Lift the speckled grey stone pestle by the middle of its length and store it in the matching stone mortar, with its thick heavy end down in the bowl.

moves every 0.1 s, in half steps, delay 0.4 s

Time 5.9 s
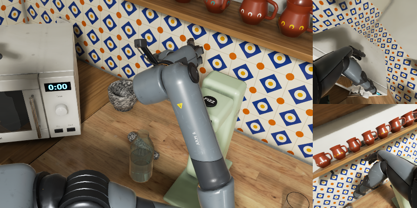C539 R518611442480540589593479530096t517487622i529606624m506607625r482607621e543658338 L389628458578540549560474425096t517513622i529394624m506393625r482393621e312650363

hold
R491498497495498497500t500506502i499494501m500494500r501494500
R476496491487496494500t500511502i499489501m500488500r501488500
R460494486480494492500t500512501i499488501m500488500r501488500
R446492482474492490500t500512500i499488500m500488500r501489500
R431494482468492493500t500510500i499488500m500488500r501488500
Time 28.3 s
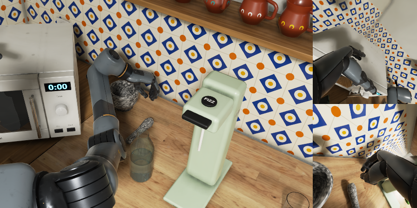C539 R505692496524597499595477519003t517537623i524558625m506555625r486557621e477667403 L389629458578540549560474425096t517513622i529394624m506393625r482393621e312650363

R499502496500502500500t502514494i500494497m500498498r500500501
R496508487503508501500t501497499i501507500m500510501r499510502
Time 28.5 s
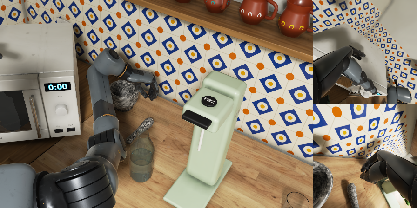C539 R505692496524597499595476519000t517539624i524555625m506553625r487555621e477667403 L389628458578540549560474425096t517513622i529394624m506393625r482393621e312650363

R496514480505514503500t500475502i502519501m500523502r498520501
R495516477508520504500t500469502i502523501m500525501r498523500
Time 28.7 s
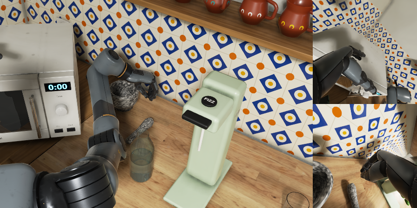C539 R505692496525597499595476519000t517541623i524553624m506552624r487553621e477667403 L389628458578540549560474425096t517513622i529394624m506393625r482393621e312650363

R494518475508524504500t499474501i502518501r499515499
R493522473508530506500i501512500m500511500r499509499
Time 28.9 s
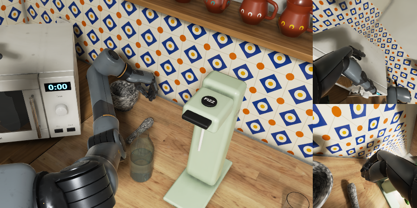C539 R505693495524597499595476518000t517544622i524554624m506552623r487553621e477667403 L389629458578540549560474425096t517513622i529394624m506393625r482393621e312650363

R491524473510532505500t500495500m500506500r499507499
R492524475510532505500
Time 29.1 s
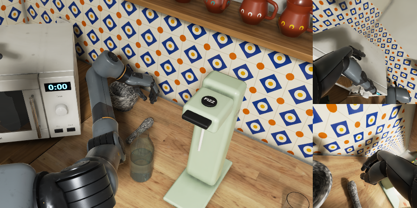C539 R504694494524597500596477513006t517538622i525560624m506561625r486562622e477668402 L389628458578540549560474425096t517513622i529394624m506393625r482393621e312650363

R492524475510530505500
R491522478511530507500i500501500
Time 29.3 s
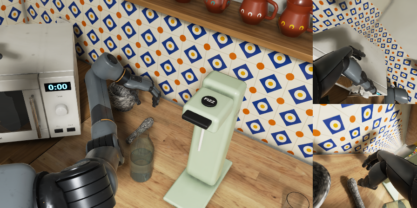C539 R503697490522598501598478501046t517515624i526577625m506577625r485576622e476670401 L389628458578540549560474425096t517513622i529394624m506393625r482393621e312650363

R493524479511532507500
R491526480510532505500
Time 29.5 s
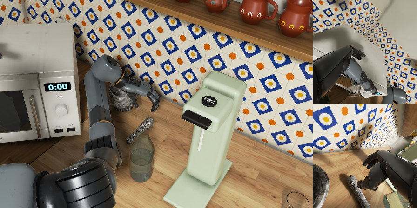C539 R502699487520598503597481488052t517512624i527581625m506581625r484580621e474670401 L389629458578540549560474425096t517513622i529394624m506393625r482393621e312650363

R492528482510530505500
R494530483508530506500
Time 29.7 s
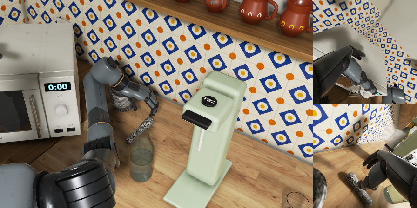C539 R501702485518598505596483477053t517512624i527581625m506582625r484582621e473671400 L389629458578540549560474425096t517513622i529394624m506393625r482393621e312650363

R493532485508528506500
R494532489508524504500
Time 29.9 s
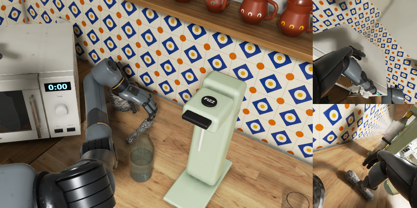C539 R501705483516598507593487464054t517512624i527582625m506582625r484582621e472671400 L389628458578540549560474425096t517513622i529394624m506393625r482393621e312650363

R495530491505516503500
R496526495503508501500
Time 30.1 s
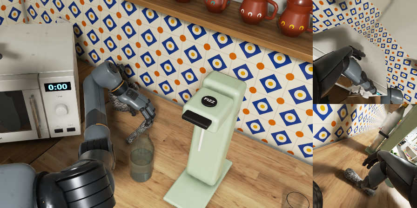C539 R500708481515598509588490453054t517512624i527582625m506582625r484582621e471672400 L389629458578540549560474425096t517513622i529394624m506393625r482393621e312650363

R497520497
R499510498
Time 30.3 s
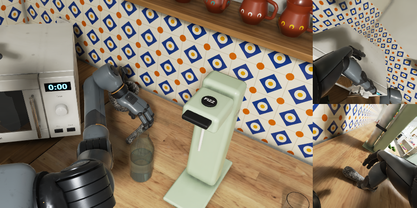C539 R499711480514598510583494445054t517512624i527582625m506582625r484582621e469671400 L389628458578540549560474425096t517513622i529394624m506393625r482393621e312650363

hold
hold
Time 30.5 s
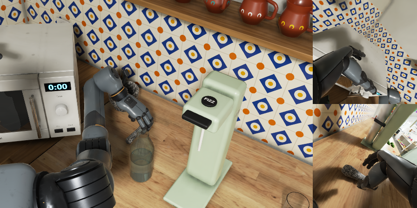C539 R498714479514598511580495440054t517512624i527582625m506582625r484582621e469671400 L389628458578540549560474425096t517513622i529394624m506393625r482393621e312650363

hold
R500504500
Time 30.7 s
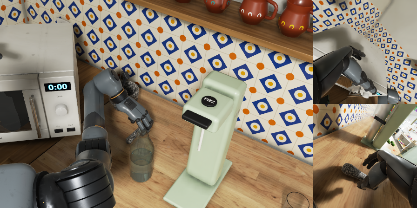C539 R498716479514598511580495440054t517512624i527582625m506582625r484582621e468671400 L389628458578540549560474425096t517513622i529394624m506393625r482393621e312650363

R501508502
R501510502
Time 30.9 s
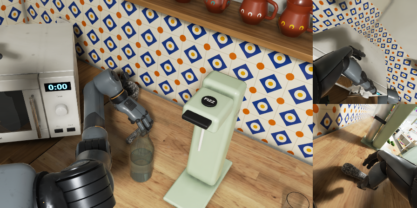C539 R498716479514598511580495440054t517512624i527582625m506582625r484582621e468672400 L389628458578540549560474425096t517513622i529394624m506393625r482393621e312650363

R500510500
R500512500
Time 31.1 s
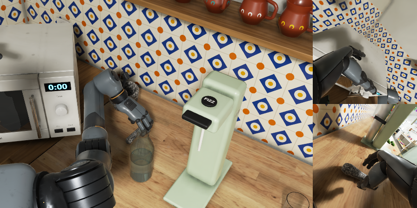C539 R498716479514598511580495440054t517512624i527582625m506582625r484582621e468672400 L389628458578540549560474425096t517513622i529394624m506393625r482393621e312650363

R498512501
R500510500
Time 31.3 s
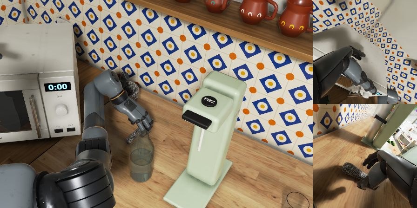C539 R498717479514598511580495440054t517512624i527582625m506582625r484582621e468671400 L389628458578540549560474425096t517513622i529394624m506393625r482393621e312650363

R499510498
R500512500
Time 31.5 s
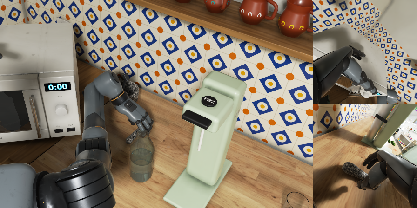C539 R498719479514598511580495440054t517512624i527582625m506582625r484582621e468671400 L389629458578540549560474425096t517513622i529394624m506393625r482393621e312650363

R500512500
R500510500
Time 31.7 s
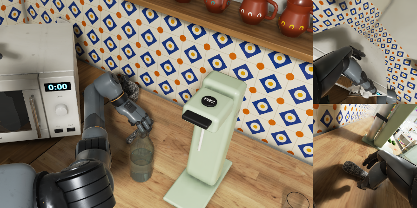C539 R498720479514598511580495440054t517512624i527582625m506582625r484582621e468671400 L389628458578540549560474425096t517513622i529394624m506393625r482393621e312650363

R500512500
R500512500
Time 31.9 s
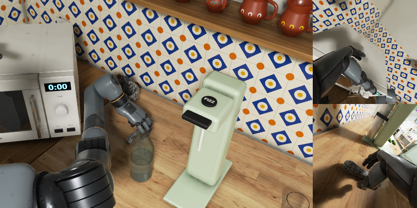C539 R498721479514598511580495440054t517512624i527582625m506582625r484582621e468671400 L389628458578540549560474425096t517513622i529394624m506393625r482393621e312650363

R500510500
R500500500
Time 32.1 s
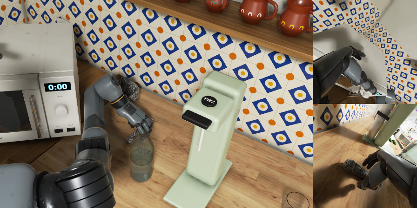C539 R498722479514598511580495440054t517512624i527582625m506582625r484582621e468671400 L389628458578540549560474425096t517513622i529394624m506393625r482393621e312650363

hold
hold
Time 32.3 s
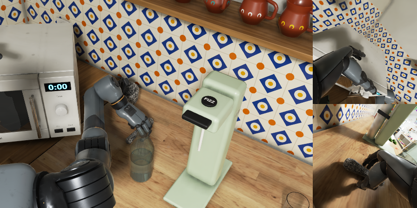C539 R498724479514598511580495440054t517512624i527582625m506582625r484582621e468671400 L389628458578540549560474425096t517513622i529394624m506393625r482393621e312650363

hold
hold
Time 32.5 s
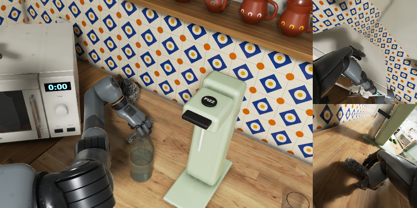C539 R498724479514598512580496440053t517512624i527582625m506582625r484582621e468671400 L389628458578540549560474425096t517513622i529394624m506393625r482393621e312650363

hold
Rm500499500
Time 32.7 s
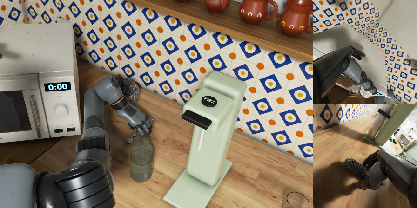C539 R498724479514598511580495440053t517512624i527582625m506582625r484582621e468671400 L389628458578540549560474425096t517513622i529394624m506393625r482393621e312650362

Rt500505500i500495500m500495500r500495500
hold
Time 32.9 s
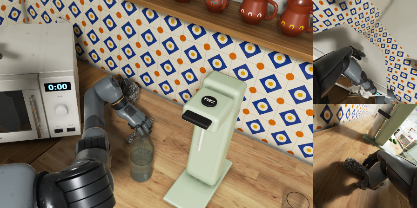C539 R498724479514598511580495440053t517512624i527582625m506582625r484582621e468671400 L389629458578540549560474425096t517513622i529394624m506393625r482393621e312650363

Ri500495500m500495500r500495500
Rt500504500i499494500m500495500r500495500
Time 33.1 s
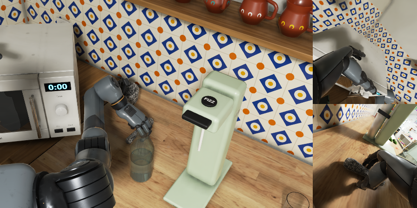C539 R498724479514598511580495440053t517512624i527582625m506582625r484582621e468671400 L389628458578540549560474425096t517513622i529394624m506393625r482393621e312650363

Rt500504500i499494500m500495500r500495500
Rt500504500i499494500m500495500r500495500
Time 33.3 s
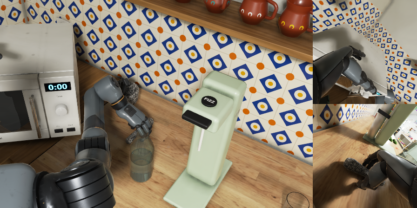C539 R498724479514598511580495440049t517513624i527579625m506579625r484580621e468671400 L389628458578540549560474425096t517513622i529394624m506393625r482393621e312650363

Rt500505500i499494500m500495500r500495500
Rt500505500i499494500m500495500r500495500
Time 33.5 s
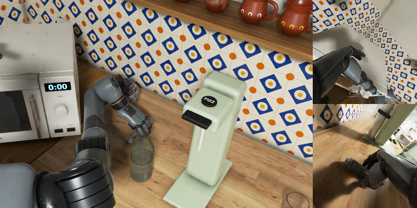C539 R498724479514598511580495440044t517516624i526577625m506576625r485577621e468671400 L389628458578540549560474425096t517513622i529394624m506393625r482393621e312650363

Rt500505500i500499500m500494500r500495500
Rt500505500m500494500r500495500
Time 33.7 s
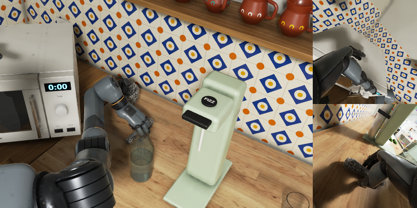C539 R498724479514598511580495440038t517518624i526572625m506573625r485574621e468671400 L389628458578540549560474425096t517513622i529394624m506393625r482393621e312650363

Rt500502500m500494500r500495500
Rt500500499m500494500r500495500
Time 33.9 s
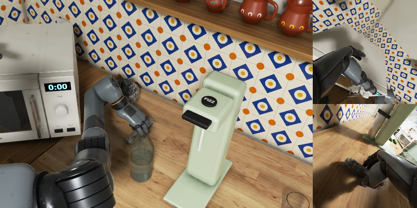C539 R498724479514598511580495440032t517521624i526570625m506570625r485571621e468671400 L389628458578540549560474425096t517513622i529394624m506393625r482393621e312650363

Rt500502499i500498499m500499499r500495500
Rt501514497i499492498m500498499r500499500
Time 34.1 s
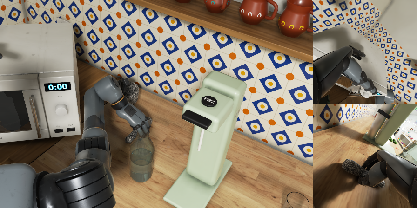C539 R498724479514598511580495440027t517523624i525568625m506567625r486567621e468671400 L389628458578540549560474425096t517513622i529394624m506393625r482393621e312650363

Rt502525493i499486496m500496497r500498499
Rt503530490i499485496m500492497r500496499
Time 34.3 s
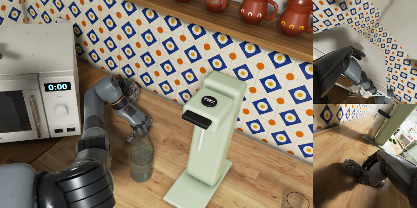C539 R498724479514598511580495440025t517524624i526569625m506564625r486565621e468671400 L389628458578540549560474425096t517513622i529394624m506393625r482393621e312650363

hold
Rm500491497r500496499
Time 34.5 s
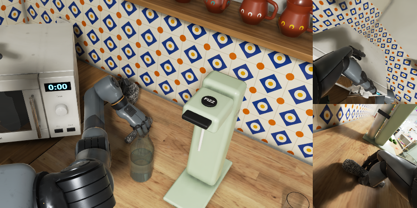C539 R498724479514598511580495440025t517524624i525568625m506563625r486563621e468671400 L389628458578540549560474425096t517513622i529394624m506393625r482393621e312650363

Ri499485495r500496499
hold
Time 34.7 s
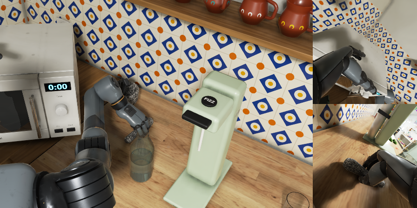C539 R498724479514598511580495440020t517528623i525566624m506563624r486563621e468671400 L389629458578540549560474425096t517513622i529394624m506393625r482393621e312650363

Rt502525492i499486496m500492497
R500494500500496500500t501518495i499490497m500494498
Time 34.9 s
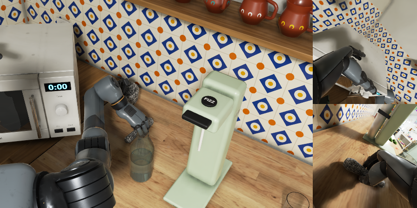C539 R498724479514598511580495440019t517528623i525566624m506563624r486563621e468670400 L389628458578540549560474425096t517513622i529394624m506393625r482393621e312650363

R501486502496490501500
R505474509494484500500t502520494i499489497
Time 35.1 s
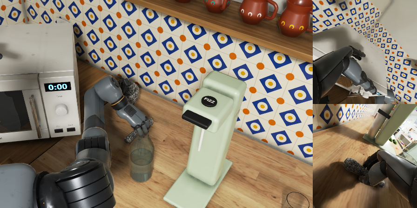C539 R498724479514598511580495440019t517528623i525565624m506563624r486563621e468670400 L389628458578540549560474425096t517513622i529394624m506393625r482393621e312650363

R510464518492480496500t502524492i499487496m500493497
R513456527490474495500t503526491i499486495r500496499
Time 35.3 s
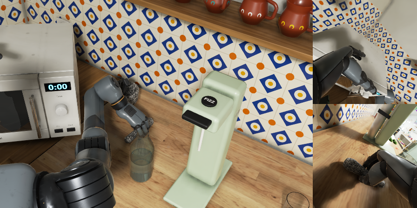C539 R498724479514598511580495440019t517528623i525565624m506563624r486563621e468670400 L389628458578540549560474425096t517513622i529394624m506393625r482393621e312650363

R518450536487468494500t503527490i499485495m500492497
R519448540487466494500
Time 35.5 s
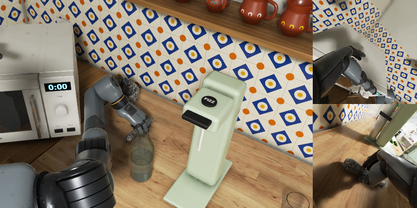C539 R498723479513599509583494444020t517527624i525565624m506562624r486562621e468671400 L389629459578540549560474425096t517513622i529394624m506393625r482393621e312650363

R520450542487464494500
R515450539486464494500
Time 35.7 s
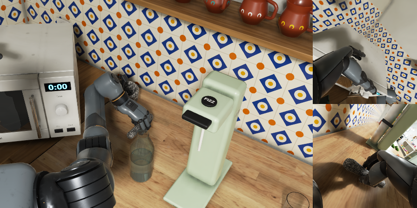C539 R500719482514599507587491452019t517528623i525565624m506562624r486562621e469670401 L389629458578540549560474425096t517513622i529394624m506393625r482393621e312650363

R514450537485464492500
R509452535486464494500
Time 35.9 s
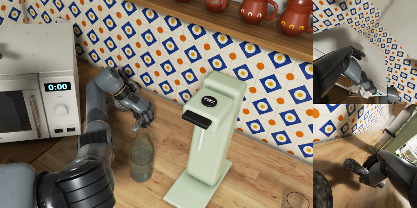C539 R501715485515599505591488460019t517528623i525565624m506562624r486562621e470667403 L389628458578540549560474425096t517513622i529394624m506393625r482393621e312650363

R508456531486466496500
R505458528484466497500
